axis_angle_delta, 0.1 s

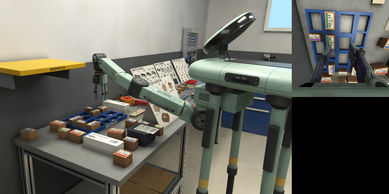R 869 166 152, 0 0 -100, -95 -30 0, 51. Base. Camera -329 995 553, 67 -70 -26, -72 -70 4

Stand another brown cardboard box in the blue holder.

position: 0.0 0.0 0.1
base: -2.1 -3.2 1.5
